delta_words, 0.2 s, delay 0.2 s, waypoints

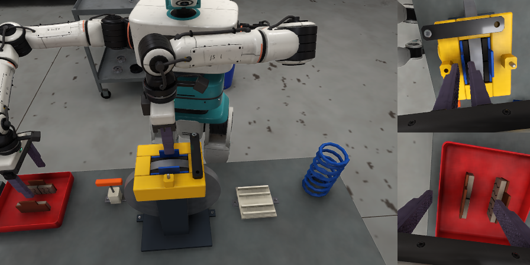R -559 776 515, 0 100 0, 9 0 -100, 112. L -76 523 446, 1 100 0, 10 0 -99, 16. Base. Camera 1641, 0 73 69, 100 0 0

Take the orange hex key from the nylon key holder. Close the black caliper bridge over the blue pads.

R right 60 up 40 near 10 ccw 21 L right 20 up 20 ccw 27 B500500500
